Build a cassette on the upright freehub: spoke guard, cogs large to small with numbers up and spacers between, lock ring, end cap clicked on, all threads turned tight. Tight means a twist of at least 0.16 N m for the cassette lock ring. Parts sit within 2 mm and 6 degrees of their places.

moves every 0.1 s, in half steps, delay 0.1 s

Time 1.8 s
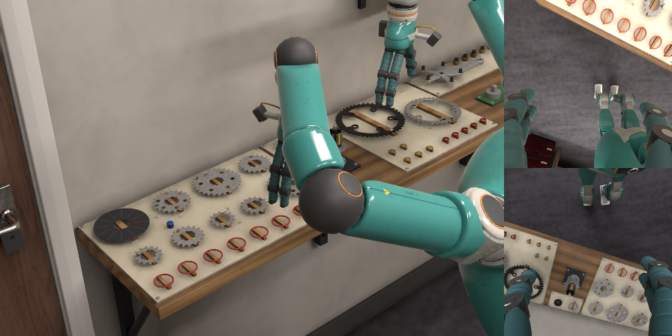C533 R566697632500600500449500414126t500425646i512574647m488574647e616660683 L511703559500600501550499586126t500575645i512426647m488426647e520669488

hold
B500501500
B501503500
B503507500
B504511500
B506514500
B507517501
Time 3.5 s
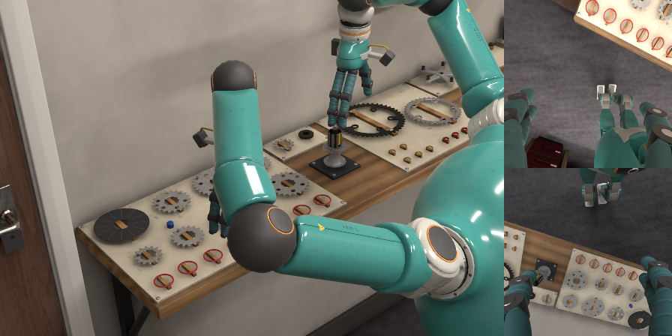C533 R539697611500600500450500414126t500425646i512574647m488574647e588660662 L484703538500600501550499587126t500575645i512426647m488426647e493669467

B515538501
B515539501
B515539501
B515539501
B515538501
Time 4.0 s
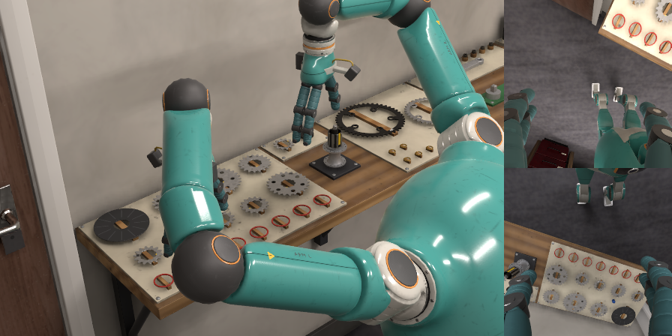C533 R521697596500600500450500413126t500425646i512574647m488574647e570660648 L466703523500600501550499587126t500575645i512426647m488426647e476669452

B515537501
B515536500
B514534500
B513533501
B512531501
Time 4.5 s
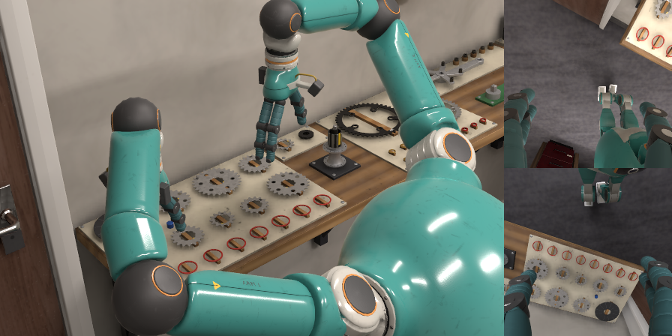C533 R503697582500600500450500413126t500425646i512574647m488574647e553660634 L449703509500600501550499587126t500575645i512426647m488426647e459669438

B511529501
B510526500
B509523500
B508520500
B507518501
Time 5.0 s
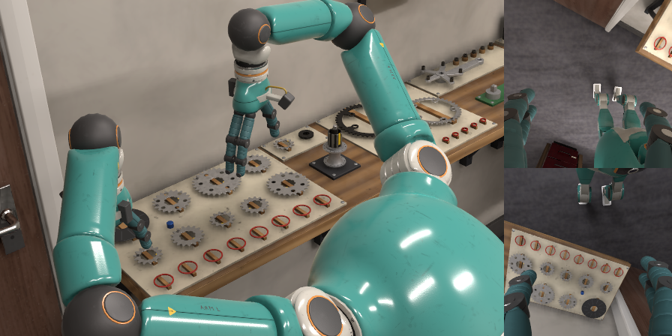C533 R491697572500600500450500413126t500425646i512574647m488574647e540660624 L436703499500600501549499587126t500575645i512426647m488426647e446669428

B506515501
B505511500
B503508500
B502504500
hold
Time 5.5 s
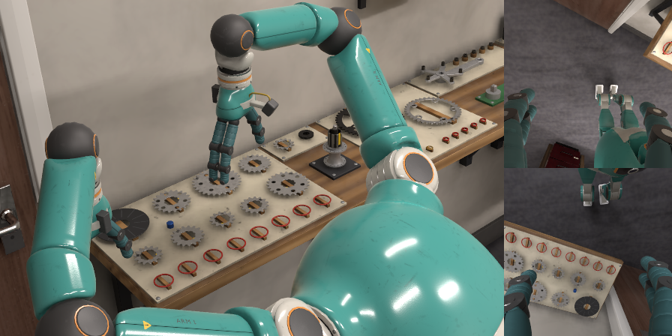C533 R484697567500600500451500413126t500425646i512574647m488574647e533660619 L430704493500600501549499587126t500575645i512426647m488426647e440669423

hold
R481514515500496500500t500501500i500499500m500499500
R457530526500492500500t500503501i500497501m500497501
R438546537500488500500t500501500i500499500m500499500
R427554547500484500500e469532510
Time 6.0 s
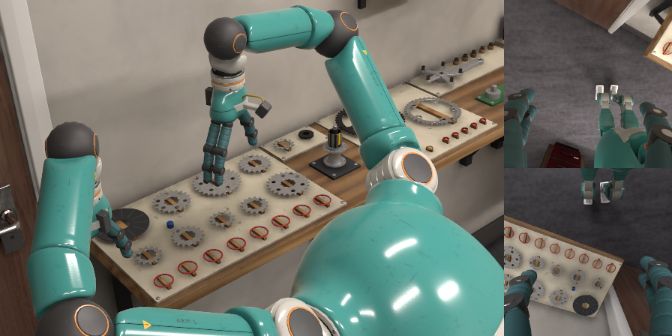C533 R480700570500600500453500412126t500426646i512573647m488573647e531662620 L430703493500600501549499587126t500575645i512426647m488426647e440669423

R422558551498484501500e468534508
R422556551499484503500e465536505
R421556549501484502500e463534501
R421558549501484502500
R421558549501484502500
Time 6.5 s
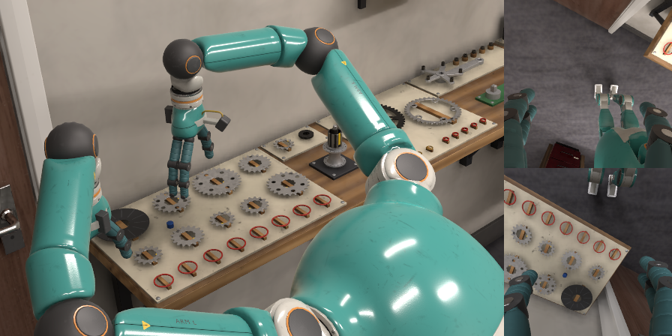C533 R459715583500600499467500406126t500426646i512572647m488572647e521672621 L430703493500600501549499587126t500575645i512426647m488426647e440669423

R422558551501482502500
R421556549501482502500
R421556549499484503500e454534481
R421558549499484503500e449534475
R420558550501484502500e445538466
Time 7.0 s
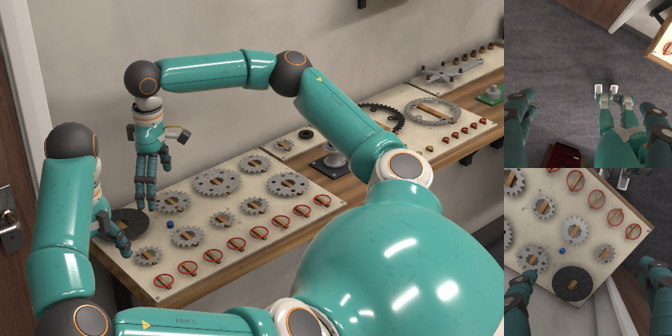C533 R438731597500600499482499402126t500426646i512572647m488572647e509682619 L430703493500600501549499587126t500575645i512426647m488426647e440669423

R420558550501484502500
R423558548502484504500
R434564539502488504500
R452568529501490502500
R472562515
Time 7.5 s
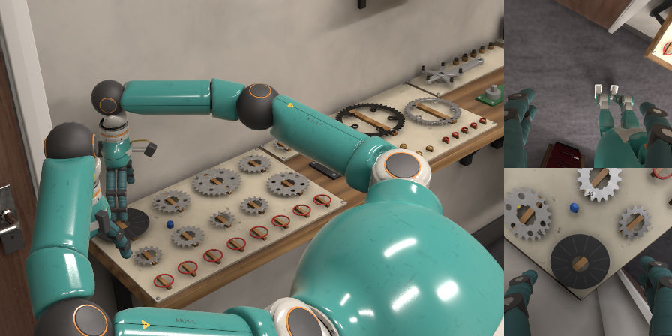C533 R418747610500600499496499400126t500426646i512572647m488572647e492695606 L429703493500600501549499587126t500575645i512426647m488426647e440669423

R487550506
R496528502
hold
R499500498
hold
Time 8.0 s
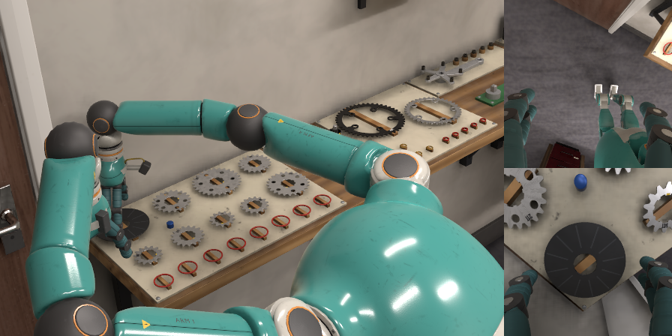C533 R414758613500600499499499400126t500426646i512572647m488572647e488702603 L430703493500600501549499587126t500575645i512426647m488426647e440669423

hold
hold
R500518504
R501536506
R501538502
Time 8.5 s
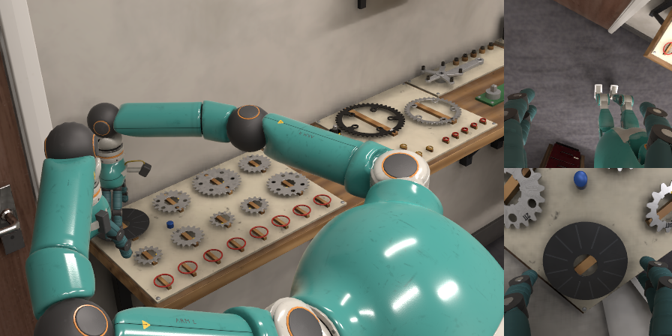C533 R414761613499600499499499400126t500426646i512572647m488572647e488703603 L430703493500600501549499587126t500575645i512426647m488426647e440669423

R500526500
R500512500
hold
hold
R500502500t500504500i500496500m500496500
Rt500505500
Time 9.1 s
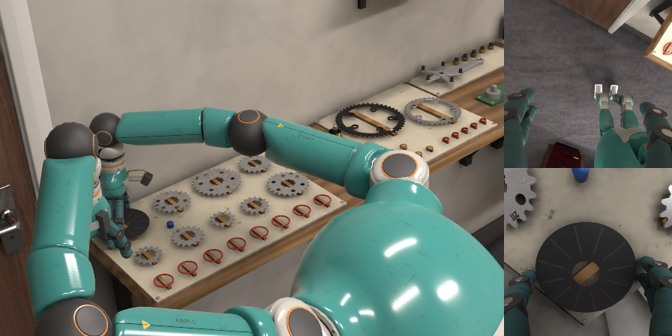C533 R414765613499600500499500400126t500427645i512570647m488570647e489706604 L430703493500600501549499587126t500575645i512426647m488426647e440669423

Rt500505500i500496500m500496500
Rt500505501i500496500m500496500
Rt500505501i500496500m500496500
Rt500505501i500496500m500496500
Rt500501501i500501500m500501500
Rt500504502i500498501m500498501
Rt500508502i500495501m500496501
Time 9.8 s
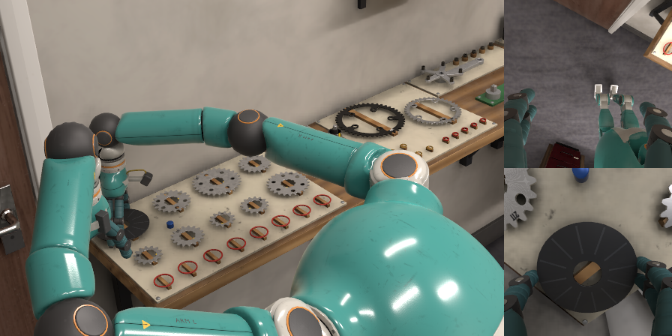C533 R414765613499600500499500400120t500429645i512567647m488566647e489706604 L430703493500600501549499587126t500575645i512426647m488426647e440669423

Rt500508502
Rt500508502m500495501
R500500500t500508502i500495501m500495501
R500498500
R500496500
R500494500
R500494500
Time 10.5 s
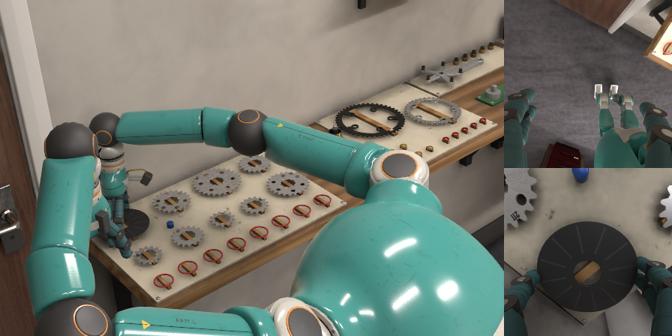C533 R414765613499600499499499400118t500431646i512565647m488565647e489706604 L430703493500600501549499587126t500575645i512426647m488426647e440669423

hold
hold
hold
R509476505e512478512
R523454511
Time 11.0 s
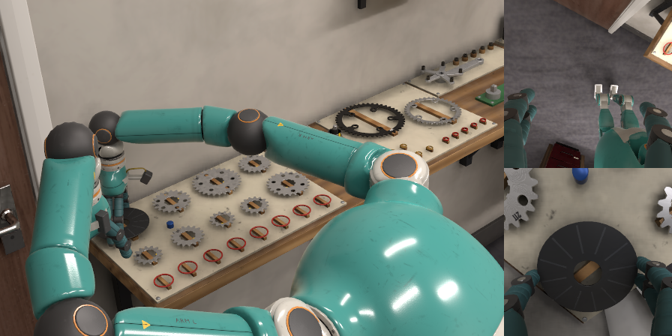C533 R415764613500600499499499400118t500431646i512565647m488565647e489705604 L429703493500600501549499587126t500575645i512426647m488426647e440669423

R552460527
R579482538
R594492547
R599494547e598478578
R601494548
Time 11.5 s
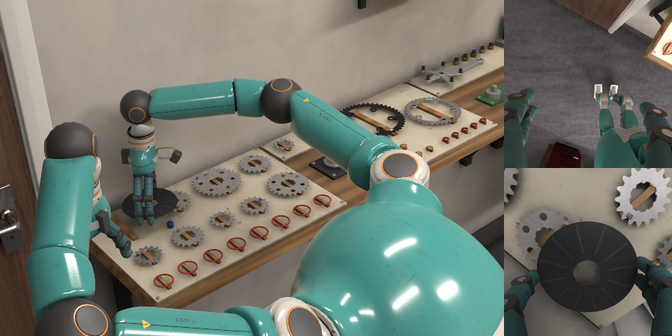C533 R433757622499600500499499400118t500431646i512566647m488565647e505698621 L430703494500600501549499587126t500575645i512426647m488426647e440669423

R601494548
R600494549
R600496549
R600490549e598486527
R599484547e597484519
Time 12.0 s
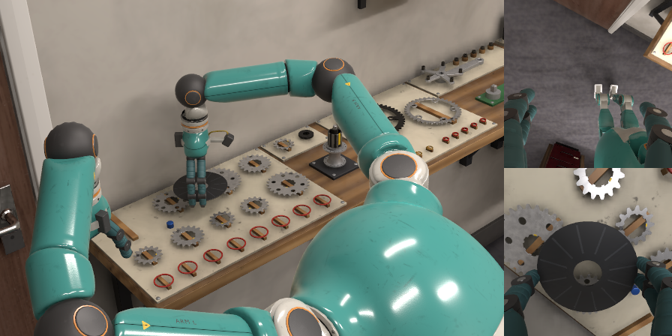C533 R461755635499600499499499400118t500431646i512566647m488565647e533694636 L430703493500600501549499587126t500575645i512426647m488426647e440669423

R598478545e596488513
R596470546e593486506
R593462545502500499500
R591454544
R590452542
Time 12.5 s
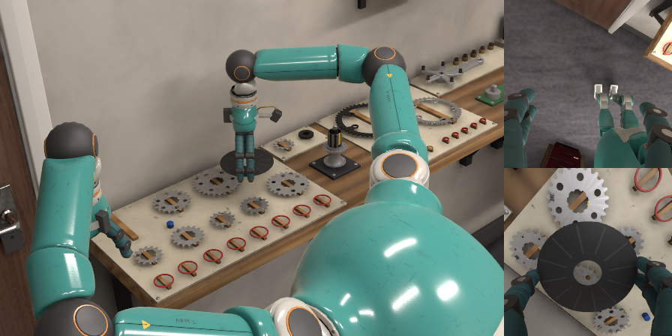C533 R487747647499600500499500400118t500431646i512566647m488565647e559690638 L430703493500600501549499587126t500575645i512426647m488426647e440669423

R590452542
R591458544
R594468547
R599480547
R600492546
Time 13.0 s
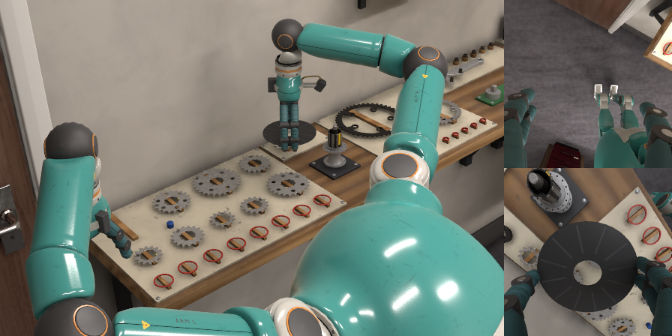C533 R512736659499600500499500400118t500431646i512566647m488565647e580689635 L430703493500600501549499587126t500575645i512426647m488426647e440669423

R599498547
R597500548
R574512536e540510482
R546524523
R520520511
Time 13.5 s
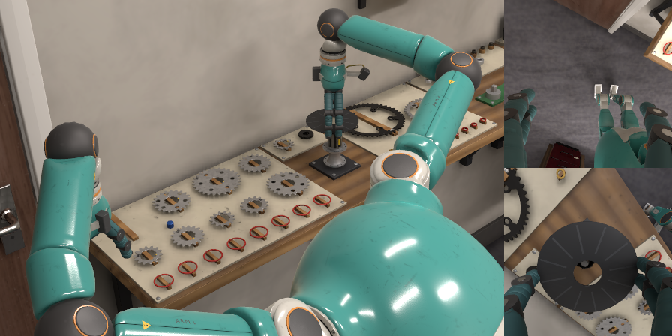C533 R536737670499600499499499400118t500431646i512566647m488565647e596691628 L430703493500600501549499587126t500575645i512426647m488426647e440669423

hold
R500502500
hold
Ri500494502
hold
R499504498
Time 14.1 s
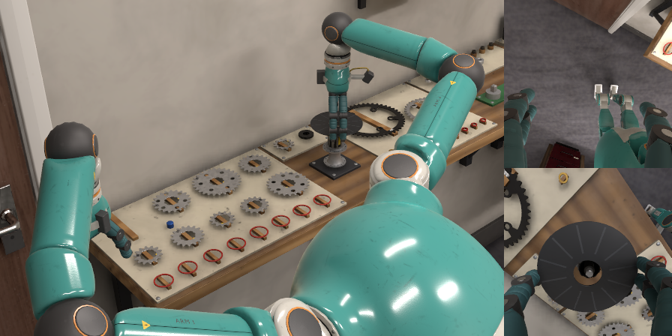C533 R538739671499600500499500400118t500431646i512566647m488565647e598691627 L430703493500600501549499587126t500575645i512426647m488426647e440669423

R496514495
R494520496
R496512500501500502500
hold
hold
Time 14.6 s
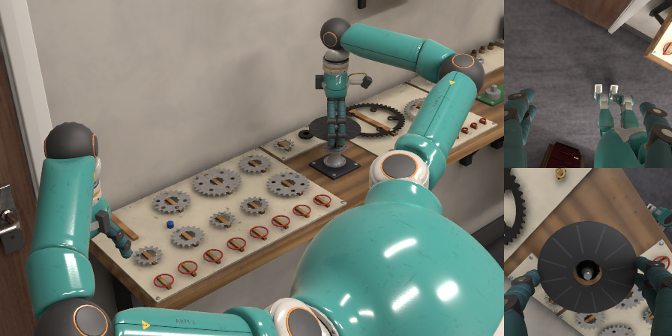C533 R537742670499600500499500400118t500431646i512566647m488565647e598691627 L429703493500600501549499587126t500575645i512426647m488426647e440669423

hold
R500502500501498497500
R500504500499498494500
R499506498499500494500
R499508498500500496500
R500512500
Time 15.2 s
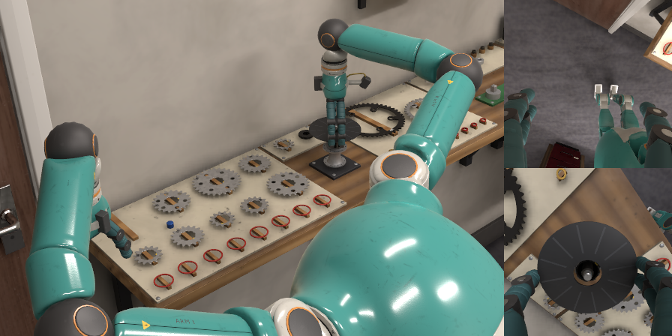C533 R537743670502600500500500400118t500431646i512566647m488565647e597691628 L430703493500600501549499587126t500575645i512426647m488426647e440669423

R500516500499500498500
R500526500
R498534501
R500536500
R500532500t500505501i500495501m500496501
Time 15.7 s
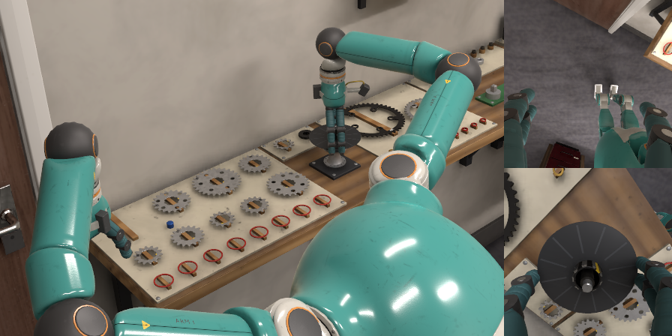C533 R537749670504600500500500400118t500431646i512566647m488565647e596691628 L430703493500600501549499587126t500575645i512426647m488426647e440669423

R500518500t500502500i500498500m500499500
R500506500t500499500i500501500m500501500
R500500500t500498500i500503500m500502500
Rt500497500i500504500m500504500
Rt500497500
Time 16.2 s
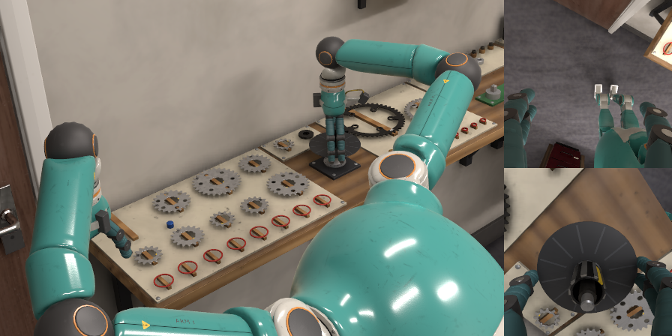C533 R537753670503600500500500400121t500429645i512567647m488567647e596691628 L430703493500600501549499587126t500575645i512426647m488426647e440669423

Rt500498500i500502500m500503500
Rt500500501i500501500m500502500
Ri500501500
Rt500501500
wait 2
R500476500
R500450500t500501500
R500432500t500505502i500497501m500497501
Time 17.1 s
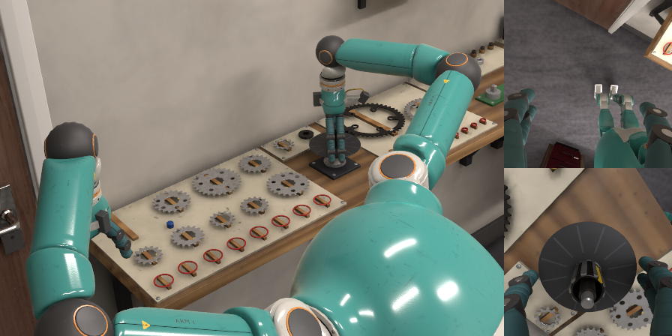C533 R537751670503600500500500400126t500427645i512571647m488571647e596691628 L430703493500600501549499587126t500575645i512426647m488426647e440669423

R494428496t500501500i500499500m500499500
R463444491500504500500t500504501i500497501m500497501
R431466483498508501500t500506501i500495501m500495501
R410484477498510501500t500499499i500500499m500500499
R403496476500512500500t500497499
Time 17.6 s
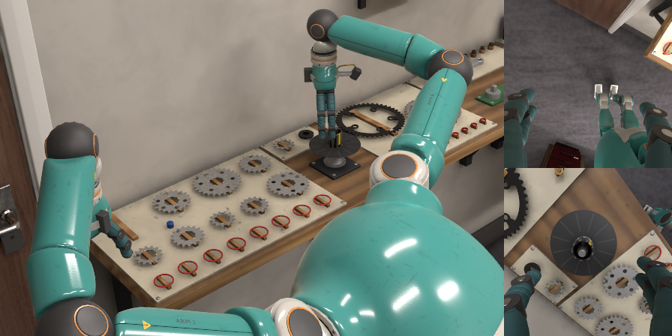C533 R529736668503600499497499400120t500432646i512568647m488568647e590690631 L430703493500600501549499587126t500575645i512426647m488426647e440669423

R402504474501512502500i500503499m500503499
R402510474499512503500
R402516474499512503500e428498516
R403526476499510503500e426498512
R408534476501510502500e427502509
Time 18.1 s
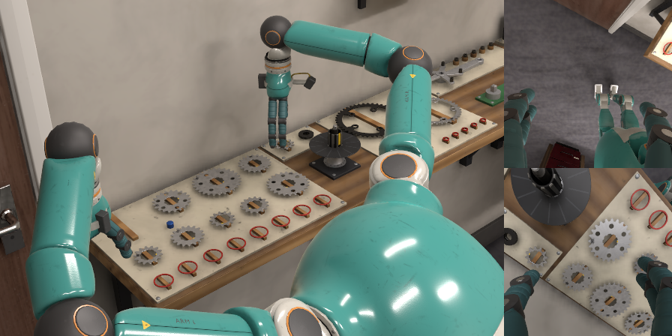C533 R502737662501600499486499401124t500429645i512570647m488570647e571690637 L430703493500600501549499587126t500575645i512426647m488426647e440669423

R410540477501510502500e426510507
R410542477499510503500e425512504
R410544477499510503500e420510499
R412544477499510503500
R420544479499510503500
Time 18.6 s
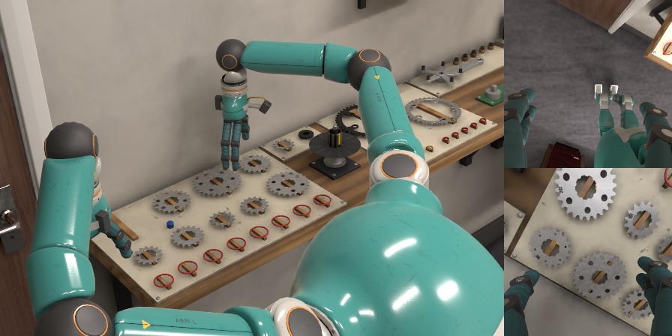C533 R477748656500600498476498403124t500429645i512570647m488570647e549692639 L430703493500600501549499587126t500575645i512426647m488426647e440669423

R446546487
R472542493501504502500
R492524497
hold
R500500500
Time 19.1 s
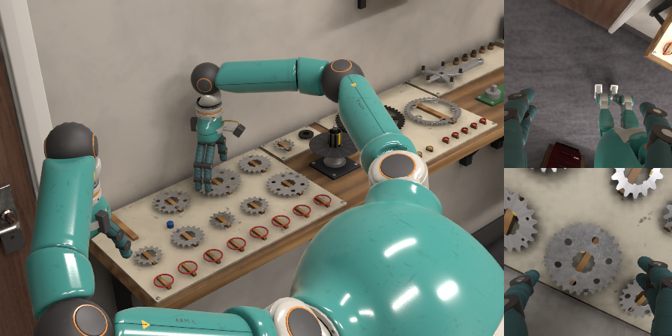C533 R465759653499600498471498404124t500429645i512570647m488570647e538696638 L430703493500600501549499587126t500575645i512426647m488426647e440669423

hold
R500504500
R503518503502498499500
R506534504
R505536502
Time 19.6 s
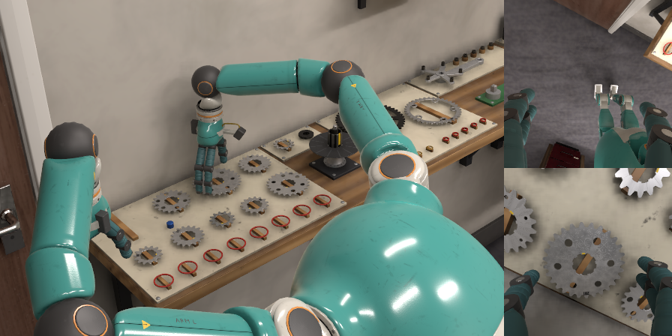C533 R465761653499600499472498404124t500429645i512570647m488570647e538697638 L430703493500600501549499587126t500575645i512426647m488426647e440669423

R502526499
R499514498
hold
hold
Rt500507501i500496500m500496500
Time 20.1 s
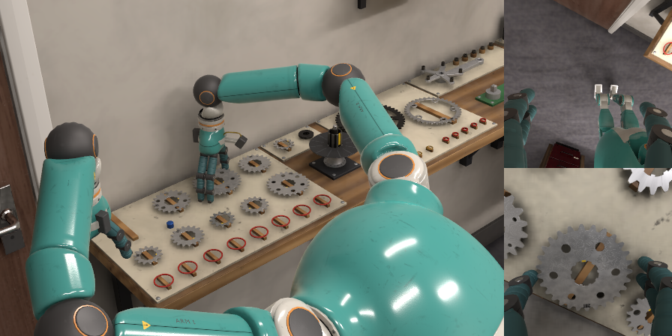C533 R465766653499600499472499404125t500428645i512570647m488570647e538699638 L430703493500600501549499587126t500575645i512426647m488426647e440669423

Ri500495500m500495500
Ri500495500m500495500
Rt500506501i500495500m500495500
Rt500506501i500495500m500495500
Ri500495500m500495500
Rt500506501i500495500m500495500
Rt500506501i500495500m500495500
Rt500506501i500495500m500495500
Rt500502501i500499500m500499500
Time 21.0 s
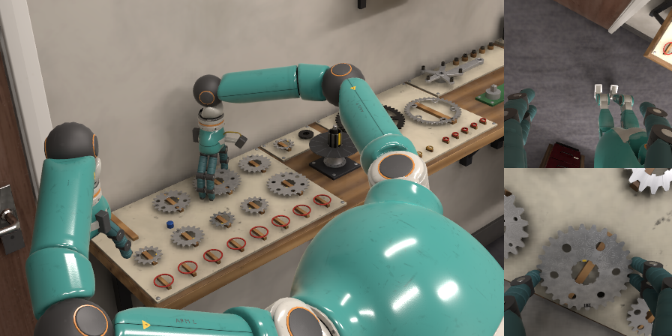C533 R465766653499600499472499404111t500432645i512560646m488559647e538699638 L430703493500600501549499587126t500575645i512426647m488426647e440669423

Rt500506502i500497501m500497501
Rt500510502i500495501m500495501
Rt500511502i500494501m500494501
R500502500t500512502i500493501m500493501
R500500500i500492501m500492501
R500498500
R502494499
hold
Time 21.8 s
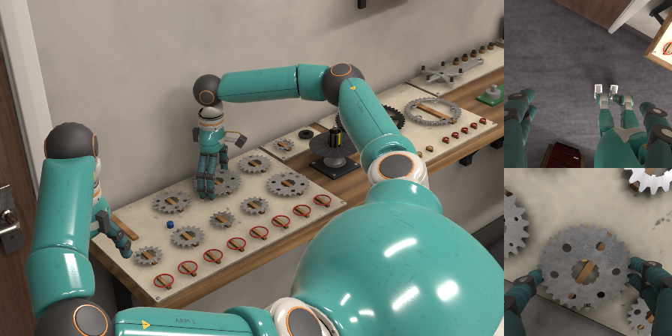C533 R465765653499600499472499404108t500434645i512559646m488559647e538699638 L430703493500600501549499587126t500575645i512426647m488426647e440669423

hold
hold
R504474500500502500500
R515450504500504500500
R541440512500510500500
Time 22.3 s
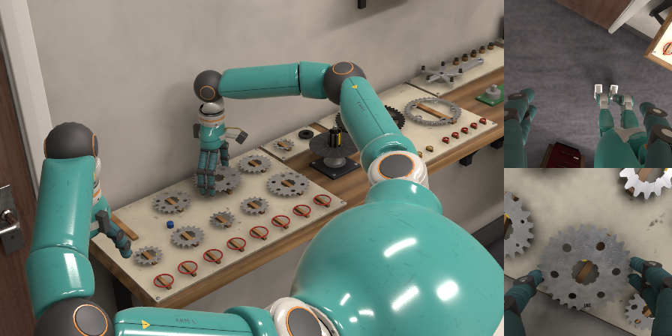C533 R466761653499600499471498404108t500434645i512559646m488559647e539698638 L429703493500600501549499587126t500575645i512426647m488426647e440669423

R567442517499516498500e559470504
R583444522499520498500e578472502
R586448520499522498500e579478499
R587448522499522498500
R587450522499522498500
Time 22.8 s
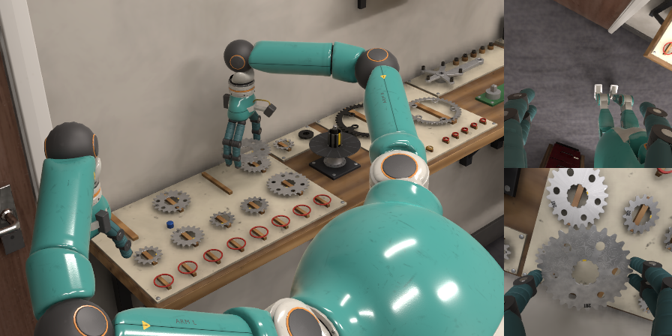C533 R486746658500600499455499411108t500434645i512559646m488559647e556691639 L430703493500600501549499587126t500575645i512426647m488426647e440669423

R590454523499522498500
R592462524499522498500
R595474525499524498500
R598484526499524498500
R599492525499524498500
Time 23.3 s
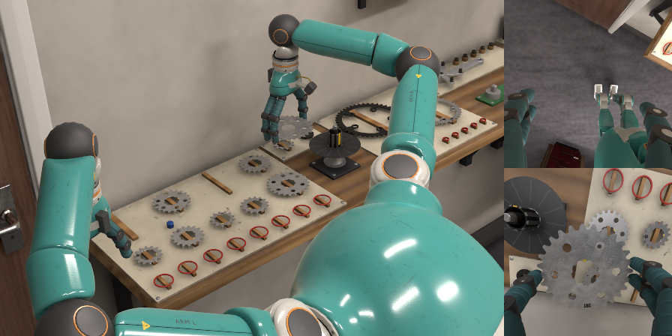C533 R511736664500600498437499423108t500434645i512559646m488559647e576690636 L430703493500600501549499587126t500575645i512426647m488426647e440669423

R598498526499524498500
R592508524502524499500
R580516521502520499500
R550528512499512498500
R518534505
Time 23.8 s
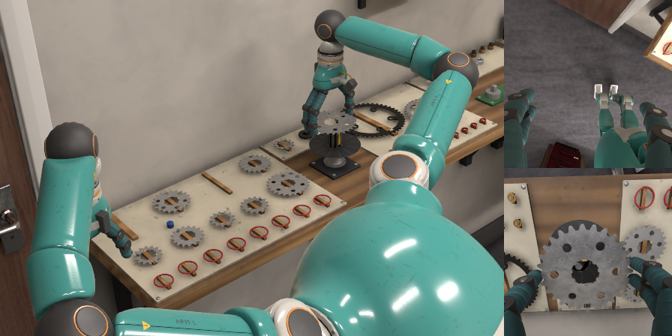C533 R535738670500600499422499437108t500434645i512559646m488559647e595691629 L430703493500600501549499587126t500575645i512426647m488426647e440669423

R500524500
hold
hold
hold
R501504502
R503512501
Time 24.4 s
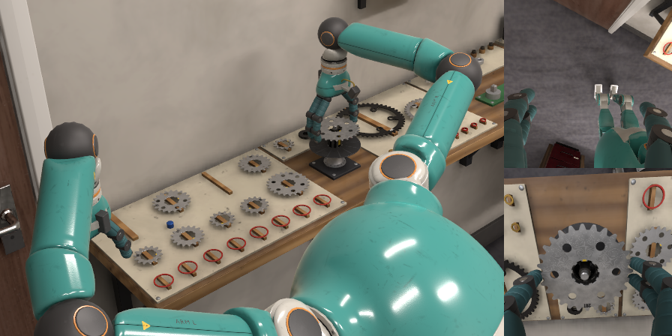C533 R536742670500600498422499438108t500434645i512559646m488559647e596691628 L430703493500600501549499587126t500575645i512426647m488426647e440669423

R503520501
R500524500
R500530500
R500534500t500507502i500494501m500494501
R500522500t500502500i500498500m500498500
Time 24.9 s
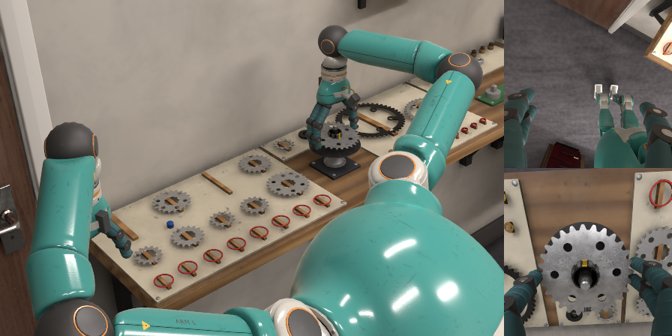C533 R537748670501600498422499438108t500434645i512559646m488558647e597691628 L430703493500600501549499587126t500575645i512426647m488426647e440669423

Rt500499500i500501500m500501500
Rt500498500i500502500m500502500
Rt500497500i500504500m500504500
Rt500496500i500505500m500504500
Ri500507500m500508500
